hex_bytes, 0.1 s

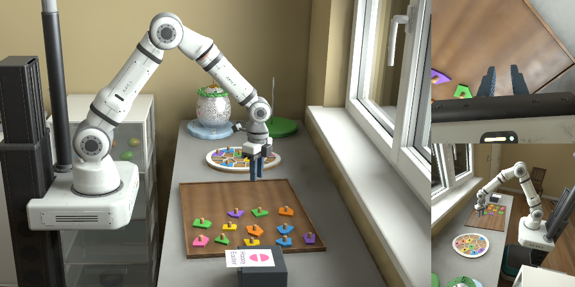R 135 731 1653, 0 100 1, 59 0 80, 25. Camera 809, 0 35 94, 100 0 0

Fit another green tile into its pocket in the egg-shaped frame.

7307108087F480C882C69
